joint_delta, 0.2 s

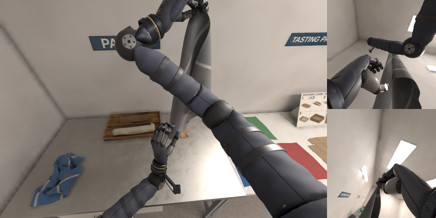R joints 81 -2 -52 80 -73 -108 32, 578 -150 1633, 36 -92 -18, 6 -17 98, 0, tips 13 48 122, 23 51 126, 4 49 125, -13 47 122, -27 49 109. L joints 14 7 -56 87 33 62 -6, 460 -85 1260, 68 -62 38, 9 -44 -89, 45, tips 15 -17 124, 21 -77 125, 4 -77 125, -13 -77 121, -27 -79 109. Torso joints 929. Base. Head -6 40. Camera 135 -8 1650, 76 -7 -64, -10 -100 0

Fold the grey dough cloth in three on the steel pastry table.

R507500502506501504487500t505524488i496482492m501492496r500501500l500500500 L528480494467460518473500t500500500i500500500m500500500r500500500l500500500 B500500500
